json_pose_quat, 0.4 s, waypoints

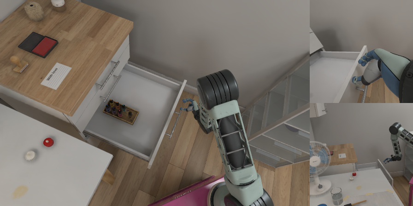R 812 -115 589, 56 56 -61, 70 -71 -1, 41, tips 13 13 105, 20 66 105, 6 66 106, -8 34 55, -18 33 50. Camera 429 324 1631, 39 -24 -89, -37 -92 9
{"arm": {"position": [0.812, -0.115, 0.589], "rotation": [0.170, -0.830, -0.338, -0.409], "gripper": 0.041, "thumb": [0.013, 0.013, 0.105], "index": [0.020, 0.066, 0.105], "middle": [0.006, 0.066, 0.106], "ring": [-0.008, 0.034, 0.055], "little": [-0.018, 0.033, 0.050]}}

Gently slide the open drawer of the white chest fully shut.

{"arm": {"position": [0.816, -0.118, 0.533], "thumb": [0.012, 0.013, 0.105], "middle": [0.006, 0.067, 0.105], "little": [-0.018, 0.033, 0.049]}}
